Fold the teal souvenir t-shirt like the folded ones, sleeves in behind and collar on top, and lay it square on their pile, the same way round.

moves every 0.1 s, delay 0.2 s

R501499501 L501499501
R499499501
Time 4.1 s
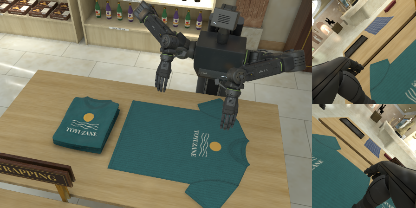C545 R515734518500600500472500404081t513490603i518589604m503590605r489590602l476588586e487687609 L578739465500600500528500596080t513510603i518411604m503410605r489410602l476412586e658694512

R494497500499501499500
R484494500497504498500e495506508
R471490499495507496500e492510514
R457487500493509494500e489516520
R443486501491511491500e485524525
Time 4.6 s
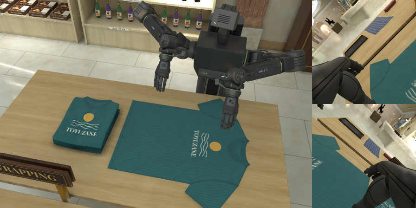C545 R513734518501600499471499404081t513490603i518589604m503590605r489590602l476588586e487688610 L579739464500600500528500596080t513510603i518411604m503410605r489410602l476412586e658694512

R431489504490513489500e482532527
R422496507490514488500e480539527
R416506509490515486500e478547525
R414519508490514485500e478553519
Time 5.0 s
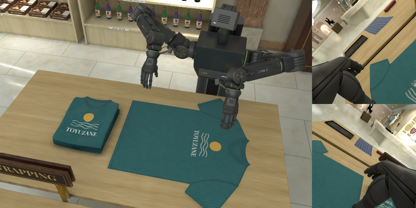C545 R496730518510599489459494409081t513490603i518589604m503590605r489590602l476588586e482695618 L579739465500600500528500596080t513510603i518411604m503410605r489410602l476412586e658694512

R418535505491512484500e478560511
R427551499493509484500e479563501
R440565490496505485500e480566488
R457575479498502487500e481563474
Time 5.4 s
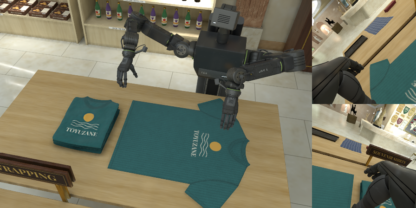C545 R468734522524593474444491417081t513490603i518589604m503590605r489590602l476588586e475713626 L578739465500600500528500596080t513510603i518411604m503410605r489410602l476412586e658694512

R475580466501497490500e486561461
R494580455503493494500e490552450 Le499501499
R509575447505489499500e494542441
R520565441506487504500e499528435
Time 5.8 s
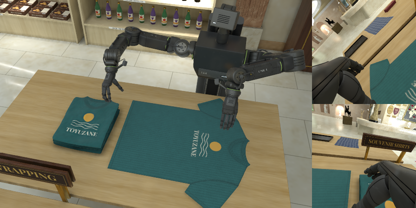C545 R451757516539587469441497420081t513490603i518589604m503590605r489590602l476588586e469734620 L578739465500600500528500596080t513510603i518411604m503410605r489410602l476412586e658694512

R526553440506485510500e503515431
R528540443506484514500e507503433
R525526448506484518500e510493436
R519514453506485521500e513485441
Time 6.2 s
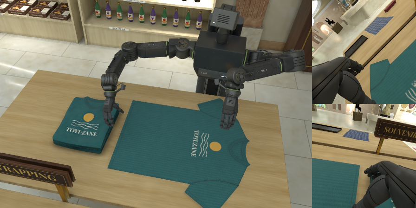C545 R454781498542588480452503412081t513490603i518589604m503590605r489590602l476588586e467746600 L578739464500600500528500596080t513510603i518411604m503410605r489410602l476412586e658694512

R513503459505486522500e515480448
R507495466504488522500e516478456 Le499498499
R502489473503491521500e515477465
R499487479502493518500e513481472
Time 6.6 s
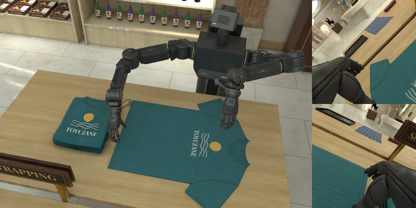C545 R460788481526596494469502405081t513490603i518589604m503590605r489590602l476588586e469743580 L578739464500600500528500596080t513510603i518411604m503410605r489410602l476412586e658694512

R497487485501495515500e511483481
R498490490500497510500
R499493495500498506500
L501499501
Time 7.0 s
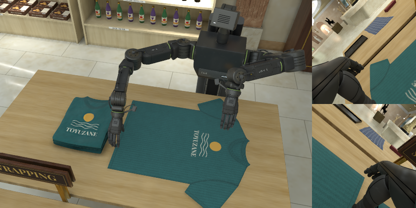C545 R458785473505600500478501402081t513490603i518589604m503590605r489590602l476588586e473735570 L578739465500600500528500596080t513510603i518411604m503410605r489410602l476412586e658693512

hold
hold
hold
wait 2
R502499502
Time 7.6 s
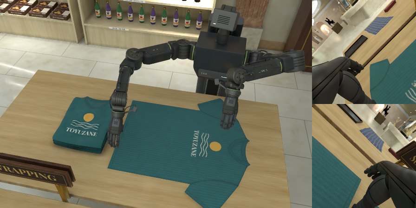C545 R458784472500600500480500402081t513490603i518589604m503590605r489590602l476588586e474734569 L578739465500600500528500596080t513510603i518411604m503410605r489410602l476412586e658694512

hold
R502498502
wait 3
L503503499t500497501i500504501m500504500r500504500l500503502
L505507497t500495501i500502501m500501500r500505500
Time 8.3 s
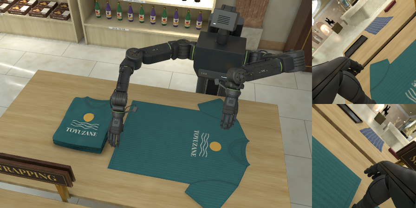C545 R458783472500600500479500402081t513490603i518589604m503590605r489590602l476588586e474734569 L578739465500600500528500596080t513510603i518411604m503410605r489410602l476412586e658694512

L509515494500499500500t500483503i500508502m500505500
R502499501 L513522490t500498500i500502500m500503500
L517529487500498500500t500490502i500507502m500504501e509511492
L519534484t500506499i500498499m500501500e509513492
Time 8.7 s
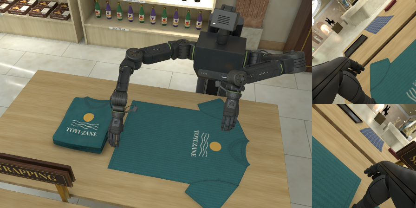C545 R458783472500600500479500402081t513490603i518589604m503590605r489590602l476588586e474734569 L580742463500600500528500596073t513501605i518416606m503414605r490415602l476415587e658695512

L520536484500498500500
L520537484
L519535484499498501500
L520535483
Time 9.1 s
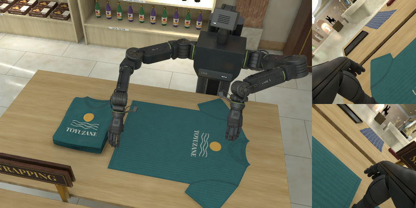C545 R458783472500600500479500402081t513490603i518589604m503590605r489590602l476588586e474733569 L585754457501600500526500597074t513504605i518419607m503416605r490415602l476415588e662699509

L519536483499498500500
L520536483500498500500e505517493
L520536484500498500500
L519535484500498500500
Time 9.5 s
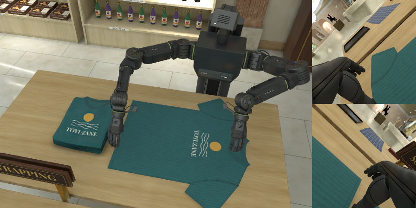C545 R458783472500600500479500402081t513490603i518589604m503590605r489590602l476588586e474733569 L591766451500600500524500597075t513505605i517419607m503416605r490415602l476415588e665706506

L518533485
L517531486499498500500e506526492
L513524490e506523494
L510516493
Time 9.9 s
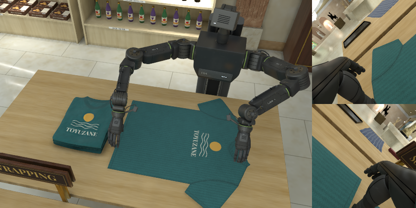C545 R458783472500600500479500402081t513490603i518589604m503590605r489590602l476588586e474733569 L597778445500600500522500598075t513505605i517419607m503416605r490415602l476415588e666712504

L506508496
L503503499
hold
hold
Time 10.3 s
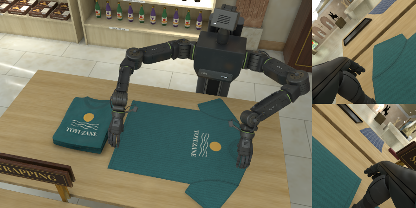C545 R458783472500600500479500402081t513490603i518589604m503590605r489590602l476588586e474733569 L600783442500600500521500598075t513505605i517419607m503416605r490415602l476415588e668718503

hold
hold
hold
L501498502
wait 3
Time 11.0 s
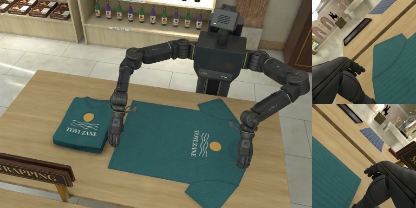C545 R458783472500600500479500402081t513490603i518589604m503590605r489590602l476588586e474733569 L600783442500600500521500598075t513505605i517419607m503416605r490415602l476415588e668718503

hold
R501505501t500505501i500495501m500495500r500495500l500497502 L501505501
R501511501t500509502m500497500 L501512500
R500520500t500501500i500499500m500498500r500499500l500499501 L501521500
R500526499t500501500i500499500m500498500r500499500l500499501 L500527499
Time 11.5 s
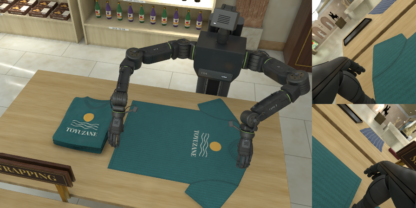C545 R458784472500600500479500402081t513492604i518586605m503587605r490587602l476587587e474734569 L600784442500600500521500598075t513505605i517419607m503416605r490415602l476415588e669718503

R500531499t500499500 L500532499501500500500
R501533500i500499500 L500534499
R501533500 L501534499
R501532500 L501533499
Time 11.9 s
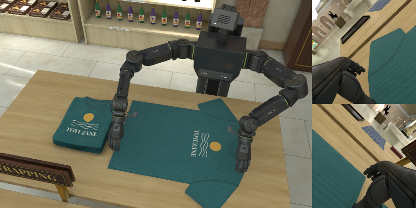C545 R458793472500600500480500402078t513494604i518584605m503585605r490585602l476585588e474737568 L600793442500600500521500598075t513505605i517419607m503416605r490415602l476415588e667722501

R501527500 L501528500
R500521500 L501522500e496517496
R500513501 L501513500e499513498
L501506501
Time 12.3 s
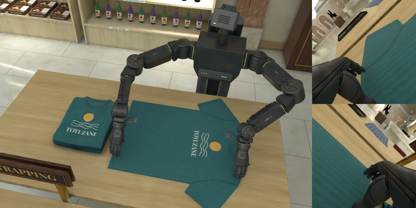C545 R458804471500600500480500402077t513495605i518584605m503585605r490585602l476585588e475742566 L600804441500600501521499598075t513505605i517419607m503416605r490415602l476415588e665728499

hold
hold
hold
hold
R501500501 L501500501
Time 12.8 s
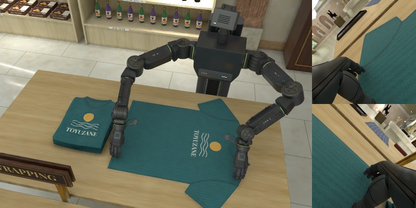C545 R458807471500600500479500402077t513495605i518584605m503585605r490585602l476585588e476744565 L600807441500600500521500598075t513505605i517419607m503416605r490415602l476415588e666732499

L501502501
R501501501 L501503501
R501501501 L500503501
R501501501 L500503501
R501501501 L500503501
L501503501
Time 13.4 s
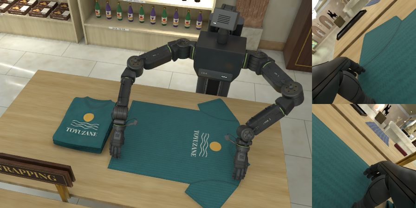C545 R458807471500600500479500402077t513495605i518584605m503585605r490585602l476585588e476744565 L600807441500600500521500598075t513505605i517419607m503416605r490415602l476415588e665732499

R501501501 L501503501
L501504501
L501504501
R501501501 L501503501
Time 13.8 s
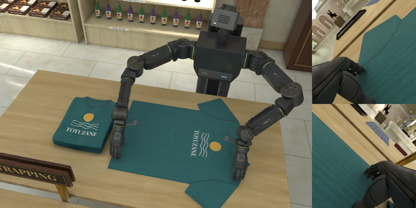C545 R458808471500600500479500402077t513495605i518584605m503585605r490585602l476585588e476744565 L600809441500600500521500598075t513505605i517419607m503416605r490415602l476415588e665733499

R501502501 L501503501
R501502501 L500503501
R502502501 L500503501i500496498
R502502501 Li500495498
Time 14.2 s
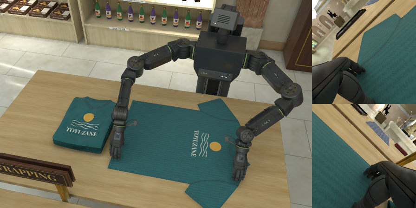C545 R457808471500600500479500402077t513495605i518584605m503585605r490585602l476585588e476745565 L600810441500600500521500598075t513505605i517419607m503416605r490415602l476415588e665734499

Li501495497
R501501500 Lt500501500
R500501500 Li501495496
R501502501 L501502501
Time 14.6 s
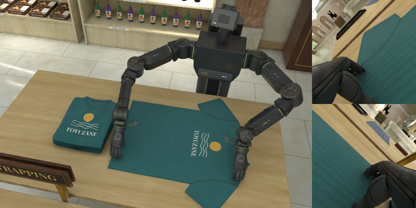C545 R458809471500600500479500402077t513495605i518584605m503585605r490585602l476585588e476745565 L600810441500600500521500598076t512505605i517417606m503416605r490415602l476415588e665734499

R501502501 Li500500501
hold
Li499503503m500499501
hold
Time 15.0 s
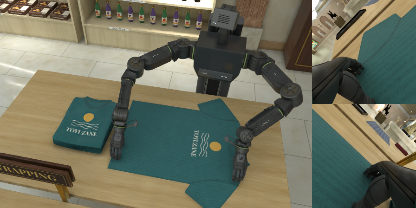C545 R458810471500600500480500402077t513495605i518584605m503585605r490585602l476585588e476746565 L600810441500600500521500598079t512506605i518413603m503416605r490415602l476415588e665734499

Rt500499500
Li500502500
Lt500497501i500501500m500501500r500505500l500504502
R501501501t500504500i500494500m500495500r500495500l500498501 L501503501t500486502i500505501m500504500
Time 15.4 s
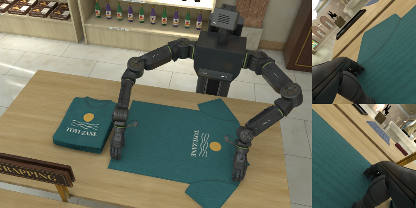C545 R458810471500600500479500402077t513494605i518584605m503585605r490585602l476585588e476746565 L600810441500600500521500598078t512506605i518415605m503416605r490415602l476415588e665734499

R501502501 Lt501472502i500513503m500508500
Rt500504500i500494500m500494500r500495500 Lt502461498i499519503m500511500r500502500
R500503501t500504500i500494500m500494500r500495500l500498501 Lt502465496i499518502m500510500r500502500l500502501
Rt500505500i500494500m500494500r500495500 Lt502474495i500513500m500507500r500502500
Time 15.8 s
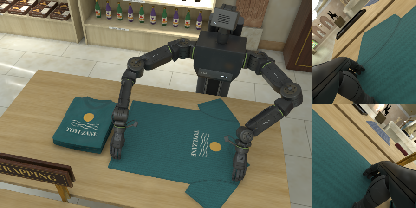C545 R458810471500600500479500402073t513496605i518580605m503582605r490582602l476583588e476746565 L600810441500600500521500598068t512499606i518418606m503418605r490419602l476419589e665734499

Rt500505500i500494500m500494500r500495500l500498501 Lt503475486i500525493m500520497r500506500l501506502
Rt500506500i500494500m500494500r500495500l501497501 L501504501501499500500t502484489r500511500l501510502
Rt500506500i500494500r500495500 Lt501487491i500523492m500517497r500516500l500515501
Rt500506501i500494501m500495501r500495500l500497501 Lt501490495i500517494m500513498r500518500l500517500
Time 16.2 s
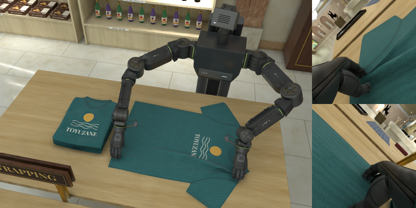C545 R458810471500600499480499402065t513498604i518575605m503577604r490576602l476581589e476746564 L600810441500600499521501598017t515462601i517434608m503432605r490422602l476421590e665734498

Rt500507501i500494501m500495501r500495500l500495502 Lr500518500l500516500
Rt500506500i500494500r500495500l500491502 Lr500512500
Rt500504500m500495500r500495500l500492501 L500503501t501487493i499516494m501510497r500507500l500507500
Rt500504500i500495500m500495500r500495500 Li499517494r500504500
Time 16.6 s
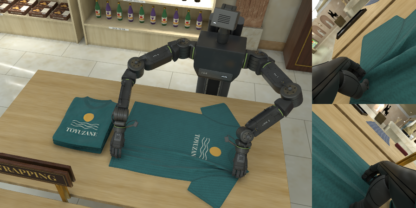C545 R458810471500600499480499402056t513502605i518570606m504572605r490570602l477577591e476746565 L600810441500600500520500598001t515458598i518445604m503445604r490442602l477441592e665734498

R500502501t500505500i500495500m500495500r500495500l500497499 Ll500502500
Ri500495500m500495500r500495500l500496500 Lt501486493m501510497r500503499l500502500
Rt500505500i500495500m500495500r500495500l500495500 Li499518494r500503499
R501503501t500505500i500495500m500495500r500495500l500494500 Lt501485492i499519493m500511496r500504499l500502500
